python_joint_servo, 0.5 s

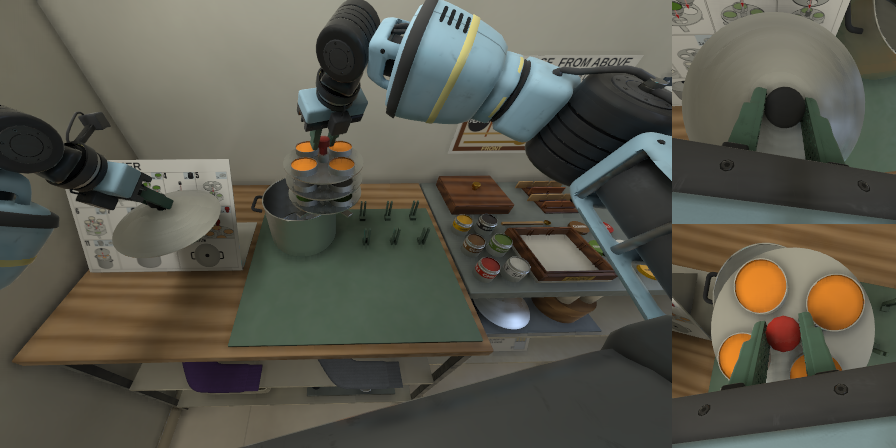R joints 122 23 -85 79 78 -79 44, 646 -91 335, 48 12 -87, 24 -97 0, 28. L joints 79 36 -30 98 57 -99 10, 605 256 265, 45 -22 -86, -43 -90 1, 33. Torso joints 453. Base. Head -12 45. Camera 167 -17 571, 69 -15 -71, -21 -98 0
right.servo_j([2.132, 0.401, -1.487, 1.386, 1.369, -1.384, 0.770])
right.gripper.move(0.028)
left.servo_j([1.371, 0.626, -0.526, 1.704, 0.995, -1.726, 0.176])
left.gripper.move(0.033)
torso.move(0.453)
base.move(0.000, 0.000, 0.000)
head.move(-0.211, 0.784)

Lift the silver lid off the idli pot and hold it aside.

right.servo_j([2.122, 0.124, -1.470, 0.959, 1.357, -1.345, 0.619])
right.gripper.move(0.000)
left.servo_j([1.366, 0.627, -0.526, 1.712, 0.994, -1.725, 0.181])
left.gripper.move(0.023)
torso.move(0.454)
head.move(-0.211, 0.783)
